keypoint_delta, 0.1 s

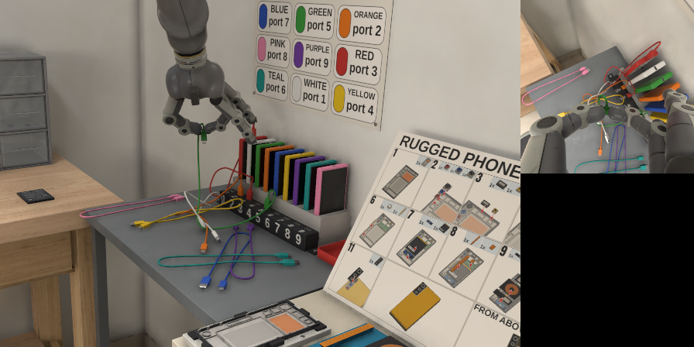R -106 271 1198, 10 87 49, 99 -13 3, 4, tips 0 -16 159, 30 101 174, 0 11 161, -30 96 176. Base. Camera 473, 1 29 96, 100 -4 0

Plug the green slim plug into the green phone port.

R500499500524488517515488511t500512492i500500500m500481488 B500500500
